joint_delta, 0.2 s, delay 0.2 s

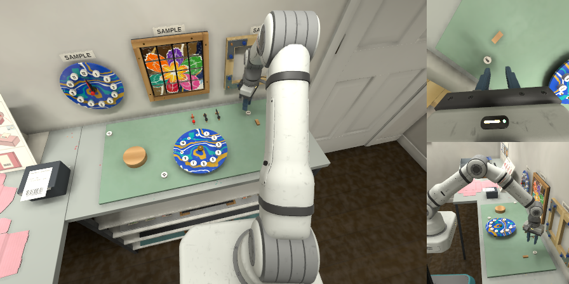R joints 8 47 86 0 48 -65, 669 -89 96, 0 0 -100, -83 56 1, 34. Torso joints 525. Base. Head -7 53. Camera -3 141 748, 59 -7 -80, -12 -99 0

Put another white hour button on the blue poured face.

R519557442497500470500 B500500500 E500500
